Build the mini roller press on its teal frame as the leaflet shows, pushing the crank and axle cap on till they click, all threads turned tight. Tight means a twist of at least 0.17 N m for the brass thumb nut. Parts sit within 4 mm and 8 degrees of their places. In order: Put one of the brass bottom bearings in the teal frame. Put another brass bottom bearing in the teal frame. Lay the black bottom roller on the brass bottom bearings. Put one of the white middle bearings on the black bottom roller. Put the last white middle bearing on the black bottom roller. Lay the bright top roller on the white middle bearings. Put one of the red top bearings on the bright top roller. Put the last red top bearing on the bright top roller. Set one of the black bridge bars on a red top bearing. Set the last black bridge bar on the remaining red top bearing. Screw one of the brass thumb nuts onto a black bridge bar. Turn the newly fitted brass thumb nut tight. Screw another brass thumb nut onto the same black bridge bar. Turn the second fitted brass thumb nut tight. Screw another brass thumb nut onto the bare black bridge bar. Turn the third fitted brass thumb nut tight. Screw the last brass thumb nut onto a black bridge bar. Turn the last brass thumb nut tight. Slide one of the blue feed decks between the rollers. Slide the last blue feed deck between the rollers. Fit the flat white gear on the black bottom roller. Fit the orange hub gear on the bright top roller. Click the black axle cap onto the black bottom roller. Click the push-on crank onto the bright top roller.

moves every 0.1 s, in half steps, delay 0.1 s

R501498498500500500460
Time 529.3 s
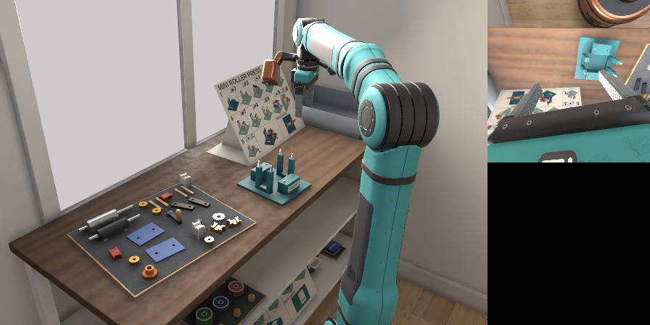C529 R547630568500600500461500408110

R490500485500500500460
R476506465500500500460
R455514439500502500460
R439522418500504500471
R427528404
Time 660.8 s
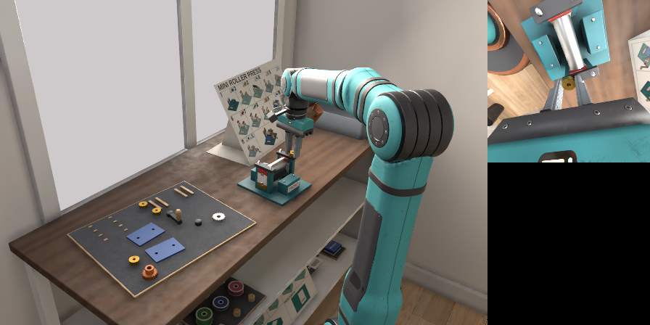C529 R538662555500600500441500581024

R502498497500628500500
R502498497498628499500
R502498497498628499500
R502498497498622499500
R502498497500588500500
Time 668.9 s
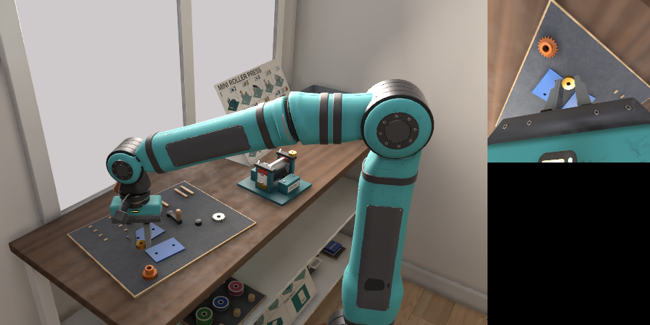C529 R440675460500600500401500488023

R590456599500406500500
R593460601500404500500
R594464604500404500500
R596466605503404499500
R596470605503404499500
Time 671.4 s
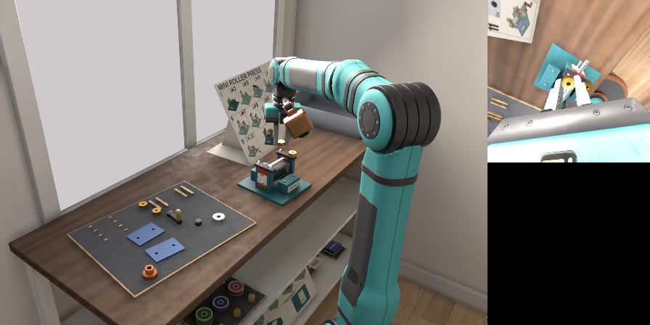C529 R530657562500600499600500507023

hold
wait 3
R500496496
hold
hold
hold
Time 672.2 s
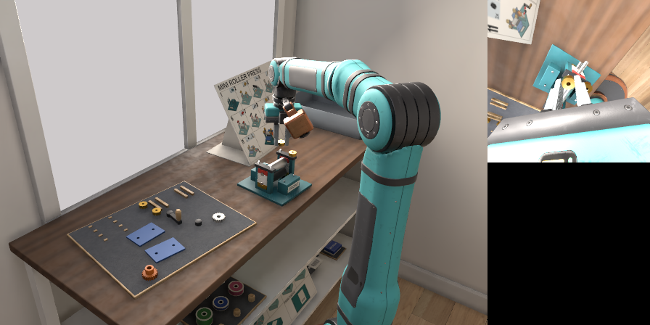C529 R530657562500600499600500507023

hold
R500502496
R500508496
R500512496
R502512497
R501510498
R501510498
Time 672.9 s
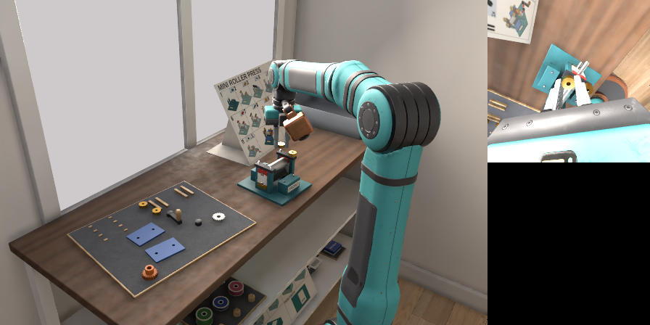C529 R530659562500600499600500507023

R501510498
R502510497
R502506497
hold
R501502498
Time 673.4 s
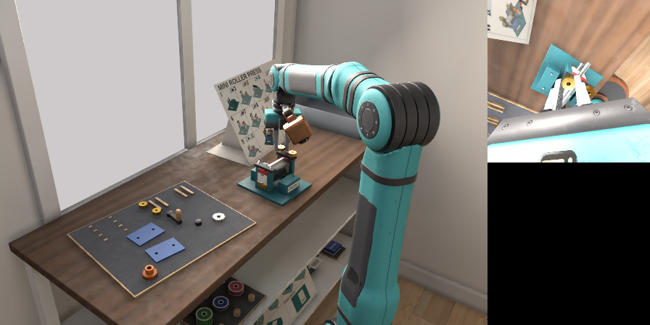C529 R530661562500600499600500507023

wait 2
R501502498500546500500
R501502498500592500500
R501502498500630500500
R501502498500638500500
R504502498501640498500
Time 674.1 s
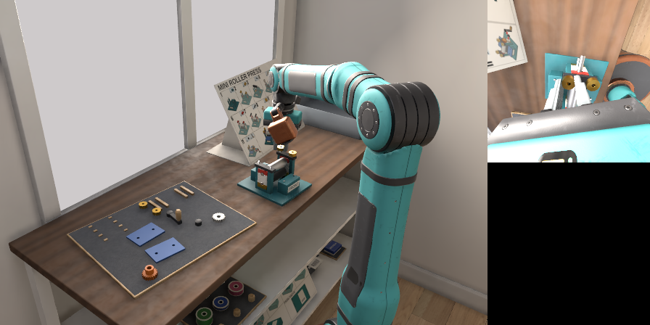C529 R530661562500600499585500447023

R504502498501640498500
R504502498501642498500
R504502498500642500500
R505502496500642500500
R505502496498642499500
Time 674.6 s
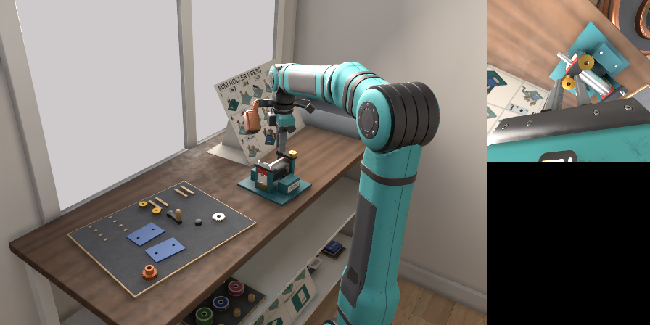C529 R530661562499600500508500400023

R505502496498640499500
R506502494498640499500
R504502493498640499500
R504502493498642499500
R504502493498642499500
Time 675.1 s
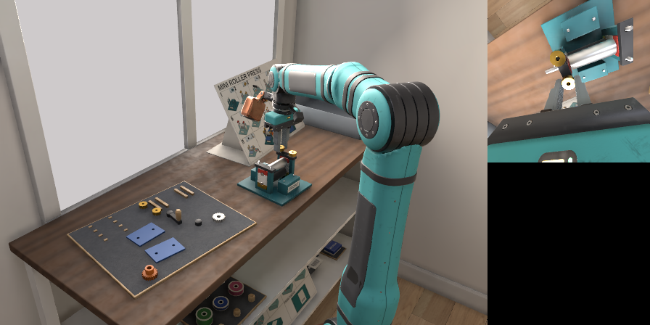C529 R530661563499600500418500443023

R504502493498642499500
R502502492498640499500
R502502492498640499500
R502502492498640499500
R502502492498642499500
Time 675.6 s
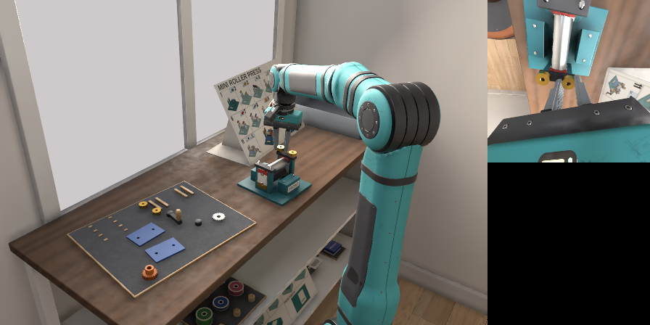C529 R530661563500600501409499542023

R501502494498642499500
R500502493497642501500
R500502493497640501500
R500502493497640501500
R499502495497640501500
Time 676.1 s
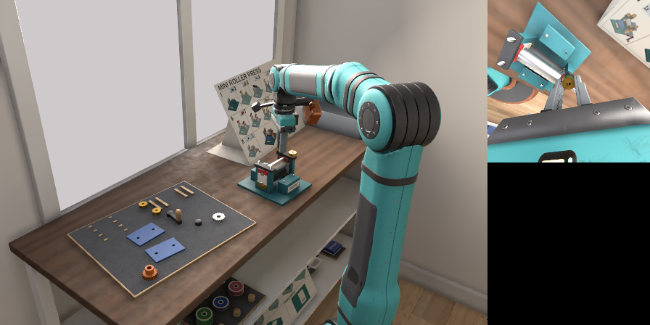C529 R530661562500600501491499600023

R499502495497642501500
R500502496497642501500
R500502496499634502500
R499502497499594502500
R499502497499550502500
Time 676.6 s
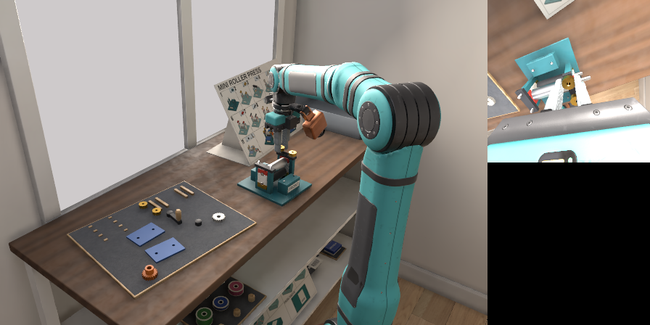C529 R530661562500600500580500560023

hold
hold
hold
R499502497499500502510
R499502497499500502507
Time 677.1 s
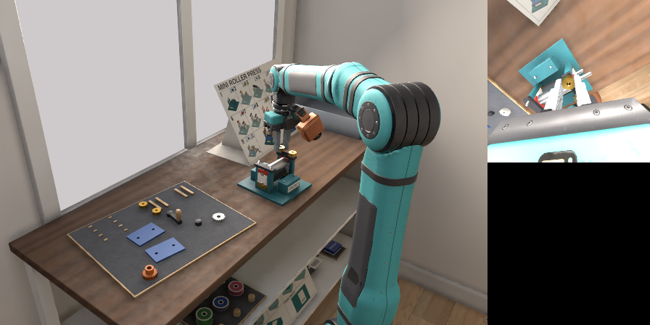C529 R530662562500600500587500549032

hold
R502496497500500500500
R502496497500492500500
R501496498500454500500
R501498498500410500500
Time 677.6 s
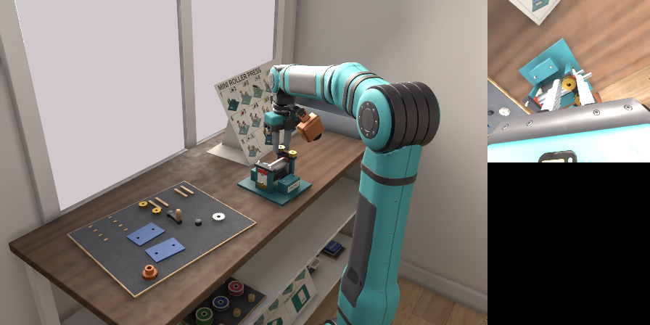C529 R530662562500600499586500551030

R501498498500376500500
R502498497502364501500
R502496497502360501500
R502496497502360501500
R501496498500360500500
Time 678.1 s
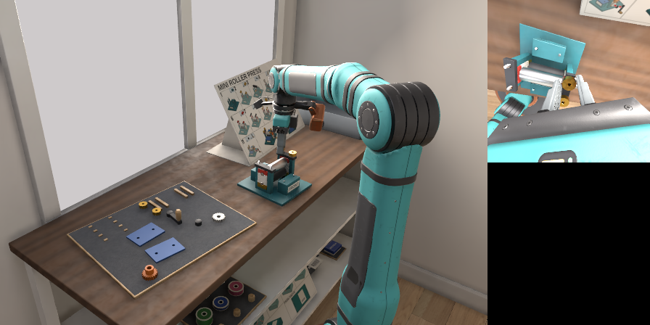C529 R530662562500600500501500600030

R499498497500360500500
R499498497500360500500
R502498497502360501500
R502496497501360503500
R501496498501360503500
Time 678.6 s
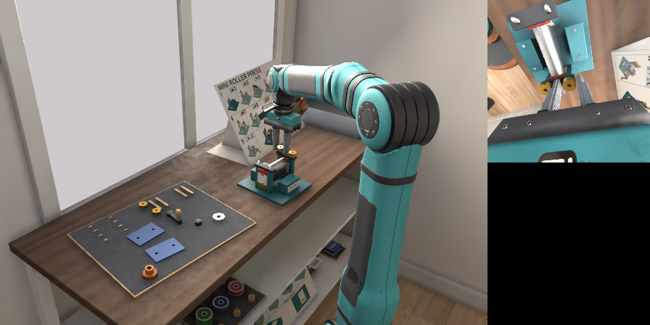C529 R530662562500600499420501560030

R501496498501360503500
R501498498502360501500
R502498497500360500500
R501498498500360500500
R501498498499360502500
